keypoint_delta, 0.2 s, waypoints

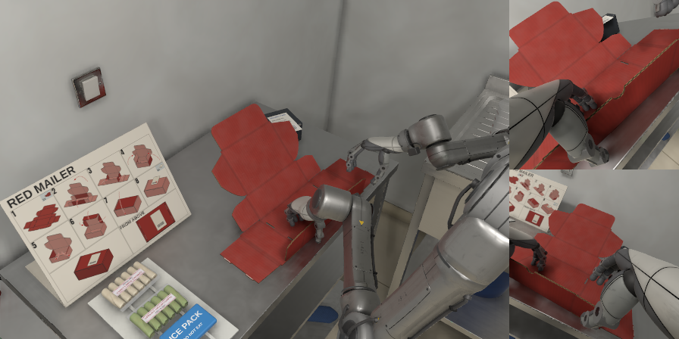R 320 889 1047, -31 94 -14, -78 -16 60, 59, tips 12 13 134, 25 88 136, 7 89 135, -12 89 131. L 161 982 919, 10 99 5, 55 -2 -83, 78, tips 11 -4 134, 25 -95 135, 7 -102 134, -11 -92 132. Base. Camera 1001, 0 64 77, 100 -1 0

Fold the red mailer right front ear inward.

R499516503t500500500i500500500m500500500r500500500 L499506500502497500508501493t500499500i500501500m500506501r500501500 B500500500
